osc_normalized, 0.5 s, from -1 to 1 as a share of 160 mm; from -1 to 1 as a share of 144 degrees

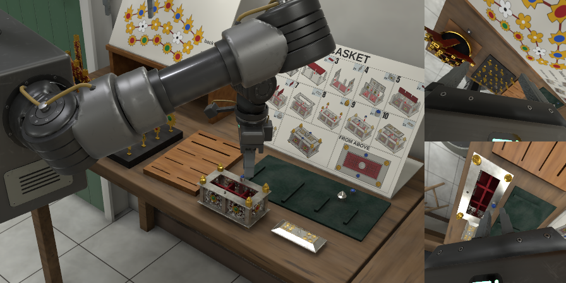R 481 -235 95, 0 0 -100, 62 79 0, 20. L 535 318 288, 0 0 -100, 64 -77 0, 110. Base. Camera -223 -975 788, 54 66 -52, 78 -63 1

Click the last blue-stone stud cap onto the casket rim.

[0.498, -0.325, -0.001, -0.001, -0.002, -0.157, 0.64, 0.000, 0.000, 0.000, 0.000, 0.000, 0.000, -1.00, 0.000, 0.000, 0.000]
